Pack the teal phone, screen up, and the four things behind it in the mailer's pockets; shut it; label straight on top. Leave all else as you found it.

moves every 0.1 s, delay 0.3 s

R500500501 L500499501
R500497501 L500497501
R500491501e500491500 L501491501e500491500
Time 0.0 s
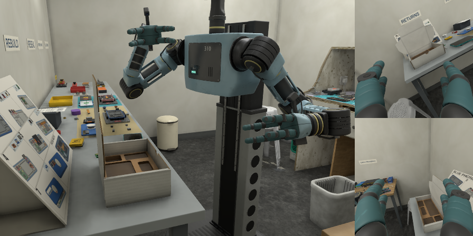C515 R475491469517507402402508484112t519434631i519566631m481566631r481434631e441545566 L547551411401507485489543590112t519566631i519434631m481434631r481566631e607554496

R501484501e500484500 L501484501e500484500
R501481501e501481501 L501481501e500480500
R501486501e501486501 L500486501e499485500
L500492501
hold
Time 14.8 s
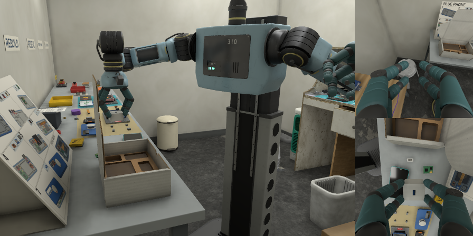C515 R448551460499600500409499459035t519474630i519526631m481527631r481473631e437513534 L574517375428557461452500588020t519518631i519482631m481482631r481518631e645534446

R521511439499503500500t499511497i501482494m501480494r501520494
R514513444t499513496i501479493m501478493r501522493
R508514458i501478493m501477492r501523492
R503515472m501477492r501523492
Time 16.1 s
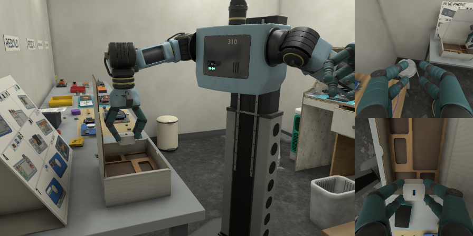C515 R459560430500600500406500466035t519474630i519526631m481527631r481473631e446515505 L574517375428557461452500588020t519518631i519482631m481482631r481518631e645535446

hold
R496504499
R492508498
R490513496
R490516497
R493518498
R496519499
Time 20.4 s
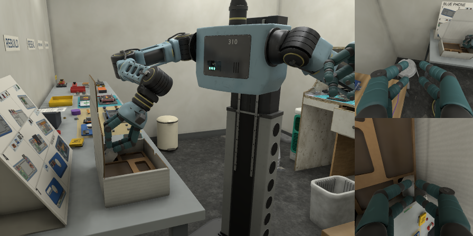C515 R449567427442579480425439474018t519482630i519515630m481516630r481485630e446517506 L574517375428557461452500588020t519518631i519482631m481482631r481518631e645535446

Rt500505499
Rt500506499
R499497501500499500500
R498493501500496500500
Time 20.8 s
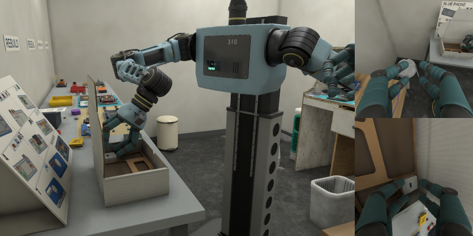C515 R449566427442579480425439474027t518475632i519519631m481518631r481481631e446516506 L574517375428557461452500588020t519518631i519482631m481482631r481518631e645535446

R496490500499495500500
R493492499499495500500
R491496499
R493502499
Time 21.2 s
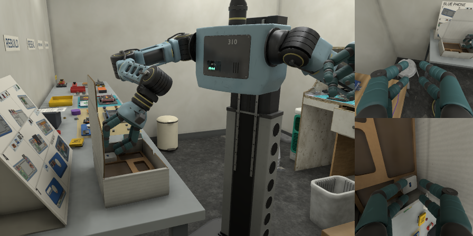C515 R449565427442579479426439473022t519480631i519519631m481518631r481481631e446515506 L574517375428557461452500588020t519518631i519482631m481482631r481518631e645535446

R495505499
R498508500
R499508501
R500508501
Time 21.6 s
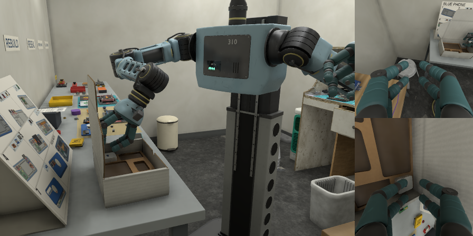C515 R447565426443579476427438470022t519480631i519519631m481518631r481481631e445515508 L574517375428557461452500588020t519518631i519482631m481482631r481518631e645535446

R500507502
hold
hold
hold
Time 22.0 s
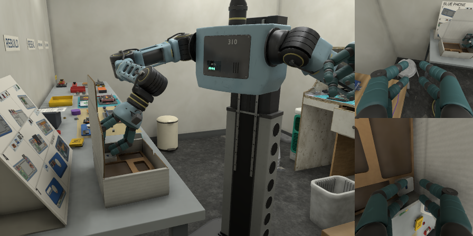C515 R446567426443579476427438470022t519480631i519519631m481518631r481481631e445516508 L574517375428557461452500588020t519518631i519482631m481482631r481518631e645535446

R500500501
hold
hold
hold
R507492502
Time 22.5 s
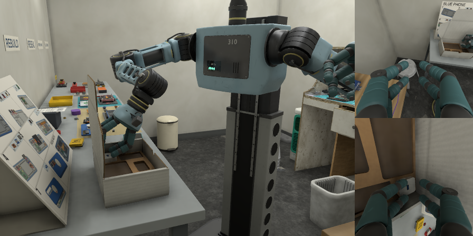C515 R446568426443579476427438470022t519480631i519519631m481518631r481481631e445517508 L574517375428557461452500588020t519518631i519482631m481482631r481518631e645535446

R514484504
R521475505e501489493
R524471506t500495500i500506500m500506500r500495500
R518471510501500499500t500483500i500518500m500518500r500483500
R510474516501500497500m500518500r500483500
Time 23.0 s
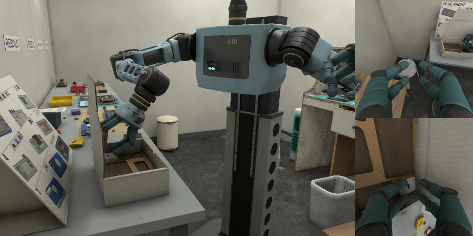C515 R450564426443579476427438471022t519480631i519519631m481518631r481481631e445515507 L574517375428557461452500588020t519518631i519482631m481482631r481518631e645535446

R499479528502501493500i500513500
R491484541502501490500
R482492554503502486500
R473499563504503483500m500501500e480498568
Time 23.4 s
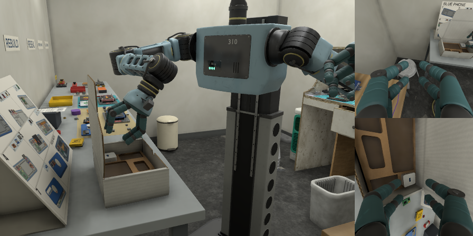C515 R454556430445580477425441470053t519465631i519534631m481535631r481466631e444512508 L574517375428557461452500588020t519518631i519482631m481482631r481518631e645535446

R463505565505504481500e484496574
R454510564506504481500
R447513558506505481500
R440515553506505481500
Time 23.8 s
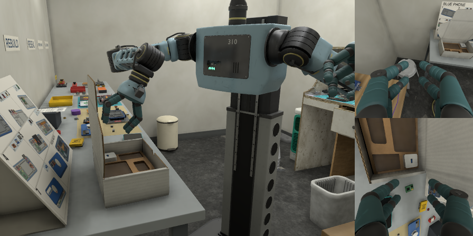C515 R445555450461590482415457470057t519464631i519536631m481537631r481463631e438512527 L574517375428557461452500588020t519518631i519482631m481482631r481518631e645535446

R435515547507506481500
R432514542507506481500
R433513536507506482500
R438513530507506483500
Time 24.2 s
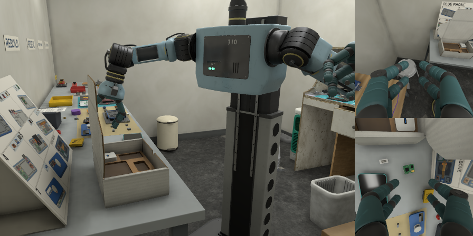C515 R430560464477597489407475472057t519464631i519537631m481537631r481463631e437511546 L574517375428557461452500588020t519518631i519482631m481482631r481518631e645535445

R452513522506505487500e499500491
R466513515504503491500e499501490
R481510509e499500493
R491506505501501498500
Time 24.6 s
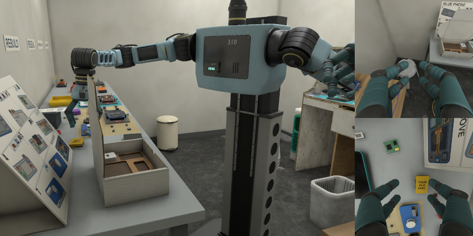C515 R411564474496600497403495476057t519464631i519537631m481537631r481463631e437511548 L573517375428557461452500588020t519518631i519482631m481482631r481518631e645535445

hold
hold
hold
hold
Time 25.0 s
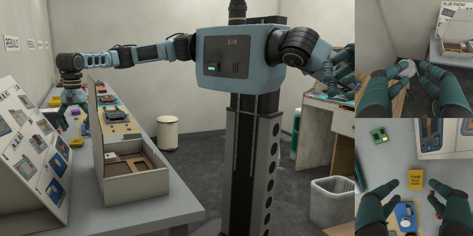C515 R406567476500600499402500478057t519464631i519537631m481537631r481463631e437511546 L574517375428557461452500588020t519518631i519482631m481482631r481518631e645535446

hold
R500504500
R499511499
R498519499501501501500
R498524499
R499526499
R500526500
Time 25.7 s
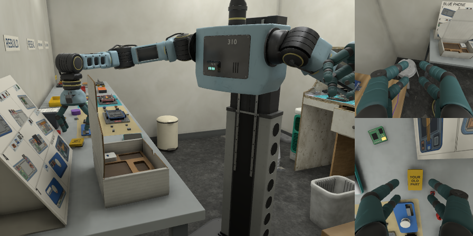C515 R405569476500600500402500478057t519464631i519537631m481537631r481463631e437512546 L574517375428557461452500588020t519518631i519482631m481482631r481518631e645535446

R500522500
R500518501
R500512501
hold
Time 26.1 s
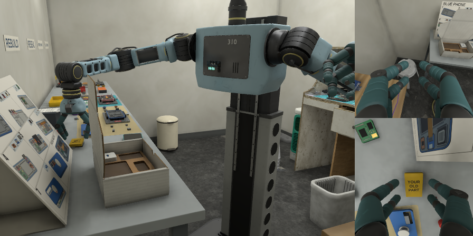C515 R405577475500600501402500479057t519464631i519537631m481537631r481463631e437515544 L573517375428557461452500588020t519518631i519482631m481482631r481518631e645535446

hold
Rt500506500i500494500m500494500r500506500
Rt500512500i500488500m500488500r500512500
Rt500512500i500488500m500488500r500512500
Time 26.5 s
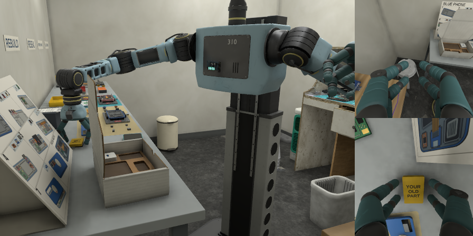C515 R405581475499600501402500479057t519464631i519537631m481537631r481463631e438516544 L574517375428557461452500588020t519518631i519482631m481482631r481518631e645535446

Rt500503499i500496499m500496499r500504499
Rt500506498i500489498m500490498r500510498
Rt500511496i500482495m500483495r500517495
Rt500514496i500479494m500480494r500520494
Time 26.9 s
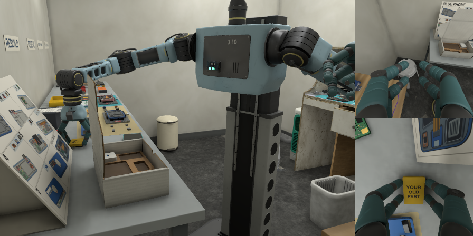C515 R405581475499600501402500479039t519473632i519528631m481528631r481472632e438516544 L574517375428557461452500588020t519518631i519482631m481482631r481518631e645535446

hold
Rt500512497m500482495
hold
hold
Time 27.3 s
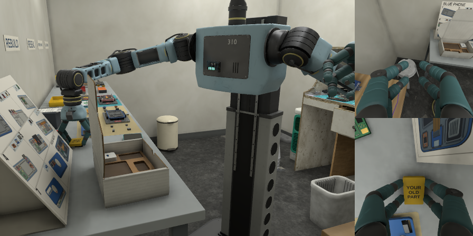C515 R405581475499600500402500479036t519474630i519526631m481526631r481474631e438516544 L574517375428557461452500588020t519518631i519482631m481482631r481518631e645535446

R501492501
R504484500500498500500
R512477498500493500500
R523475496500486500500
R538473491500476500500
R552472486500467500500e498489502
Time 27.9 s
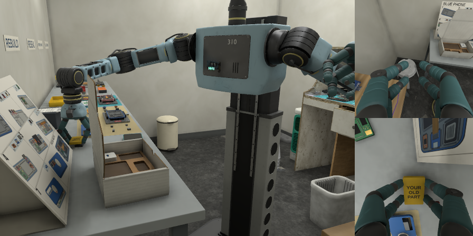C515 R406577475499600500403500477036t519474630i519526631m481526631r481474631e437515545 L573517375428557461452500588020t519518631i519482631m481482631r481518631e645535446

R561472480500461499500
R566473474500458499500
R567475468500456499500
R565477463500456499500
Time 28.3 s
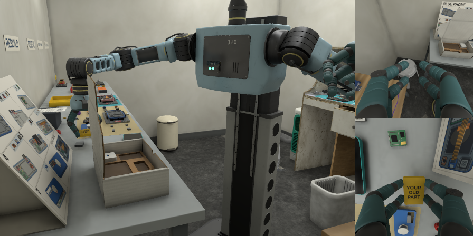C515 R419569471499600500414499449036t519474630i519526631m481526631r481474631e437512546 L574517375428557461452500588020t519518631i519482631m481482631r481518631e645535446

R561479458500456499500
R557481453500456499500
R553484449500456499500
R548487446500456499500e511493440
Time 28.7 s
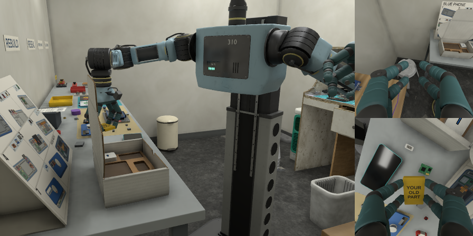C515 R439562460499600500446499416036t519474630i519526631m481526631r481474631e436511537 L574517375428557461452500588020t519518631i519482631m481482631r481518631e645535445

R542492444500456499500
R537496443499457500500
R530502447499460500500
R523507454499465500500
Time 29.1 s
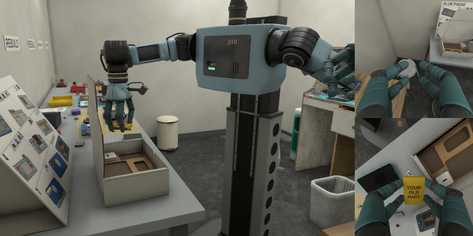C515 R455557444500600501490501400036t519474630i519526631m481526631r481474631e439510518 L574517375428557461452500588020t519518631i519482631m481482631r481518631e645535446

R515513466499474500500
R509515478499482500500
R505513488499490500500
hold
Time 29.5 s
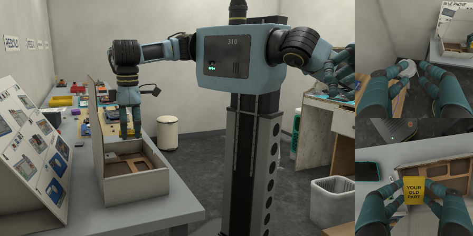C515 R463559428500600501529501404036t519474630i519526631m481526631r481474631e446509503 L574517375428557461452500588020t519518631i519482631m481482631r481518631e645535446

hold
hold
hold
R500500502499500500500
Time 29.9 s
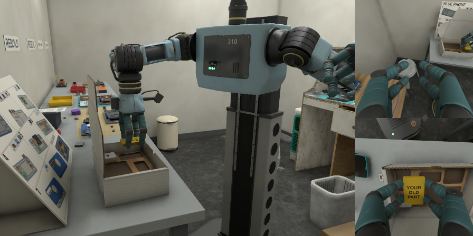C515 R464562425500600501538500407036t519474630i519526631m481526631r481474631e449510500 L574517375428557461452500588020t519518631i519482631m481482631r481518631e645535446

hold
hold
hold
R500499501
hold
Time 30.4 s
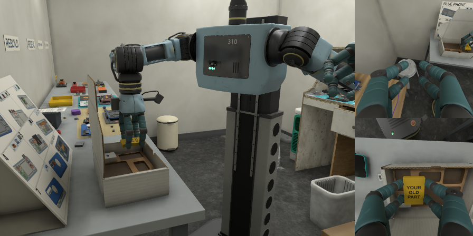C515 R464562425500600500538500407036t519474630i519526631m481526631r481474631e448511500 L574517375428557461452500588020t519518631i519482631m481482631r481518631e645535446

R499502501500499500500
R498507502
R497513503500498500500
R497517504
R498519503500498500500
R499519502
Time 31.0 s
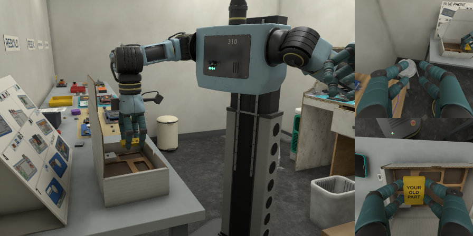C515 R464564425500600500539500408036t519474630i519526631m481526631r481474631e448511501 L574517375428557461452500588020t519518631i519482631m481482631r481518631e645535446

R499518502
R500517502
R500513502t500505499i500490497m500491498r500509498
Rt500499500i500501500m500501500r500500499
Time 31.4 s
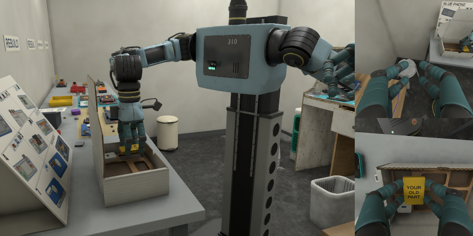C515 R463569426500600500540500408036t519474630i519526631m481526631r481474631e449514501 L574517375428557461452500588020t519518631i519482631m481482631r481518631e645535446

Rt500498500i500502500m500502500r500498500
R500501501t500496500i500504500m500504500r500496500
Rt500496500i500504500m500504500r500496500
hold
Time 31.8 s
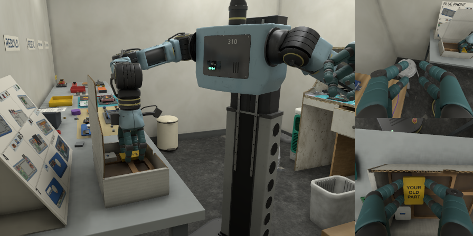C515 R463573426500600500540500409038t519473630i519528631m481527631r481473631e449515501 L574517375428557461452500588020t519518631i519482631m481482631r481518631e645535446

Rt500498500r500497500
Rt500498500i500502500m500502500
R500498501502501501500
R501497500507501503500
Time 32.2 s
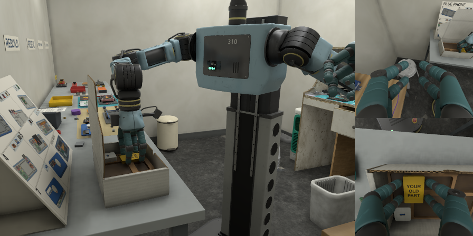C515 R463574426500600500540500409047t519469630i519532631m481531631r481468631e449516501 L574517375428557461452500588020t519518631i519482631m481482631r481518631e645535446

R501495500512502505500t500504500i500495500m500495500r500505500
R501494499517502508500t500504500i500495500m500495500
R501493500521502509500t500504500
R501494502523501510500t500504500i500495500m500496500r500504500
R500495505523500510500i500496500m500496500r500504500
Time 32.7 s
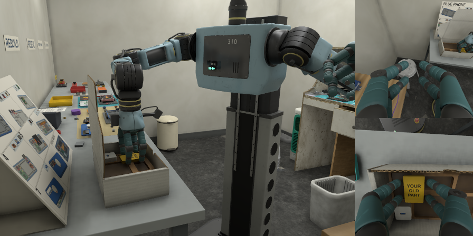C515 R463573426497600508539508408045t519469630i519531631m481531631r481469631e453514496 L574517375428557461452500588020t519518631i519482631m481482631r481518631e645535446

R499496509521500509500t500500501i500498500m500498500r500502500
R498497511516500507500t500505499i500491498m500491498r500508498
R497497512511500505500t500501500i500496500m500497500r500503500
R497498510507500503500t500507499i500489498m500490498r500510498
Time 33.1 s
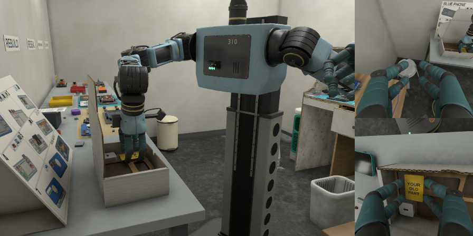C515 R463571426488594531536534413036t519474630i519526631m481526631r481474631e464512484 L574517375428557461452500588020t519518631i519482631m481482631r481518631e645535446

R498499507t500500501i500503501m500503501r500497501
R499499504502500501500t500499501
hold
R500500502r500497501
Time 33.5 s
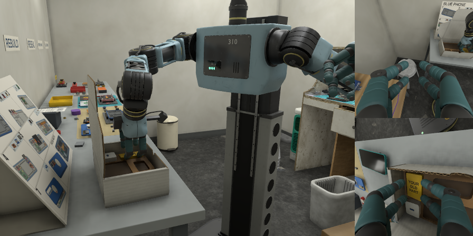C515 R462571430483589543534546418025t519478630i519519630m481519630r481480630e467511482 L574517375428557461452500588020t519518631i519482631m481482631r481518631e645535446

hold
hold
hold
hold
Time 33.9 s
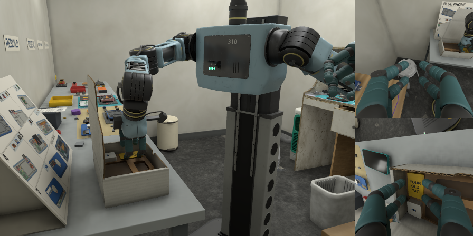C515 R462571430482588544533547418032t519476631i519524631m481524631r481475631e467511482 L574517375428557461452500588020t519518631i519482631m481482631r481518631e645535446

hold
R501490498
R502481494
R503470490
R504465489t500494500i500506500m500506500r500495500
R503466495499503499500t500482500i500518500m500518500r500483500e505481495
R502471504498507497500t500474500i500527500m500526500r500474500e491482504
